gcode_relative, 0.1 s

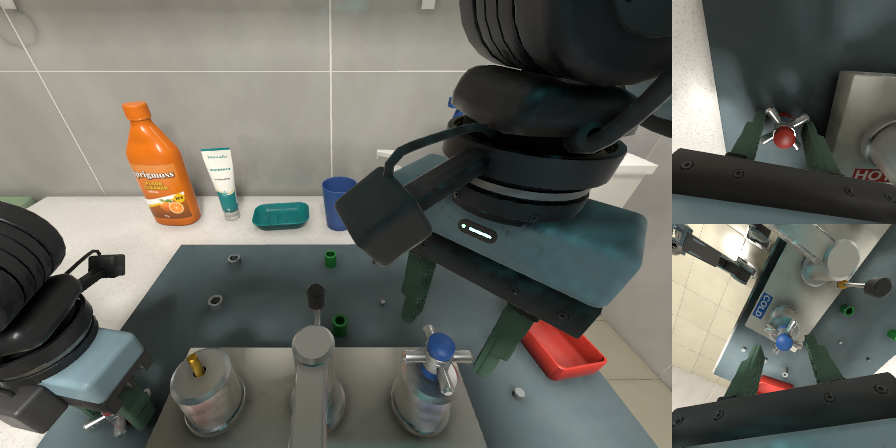R 348 -86 171, 0 1 -100, 71 71 0, 50. L 347 232 27, 0 -1 -100, -17 -99 0, 44. Base. Camera 220 0 360, 82 0 -58, 0 -100 0

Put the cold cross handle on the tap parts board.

T2 G91 G1 X-0.1 Y0.1 Z9.0
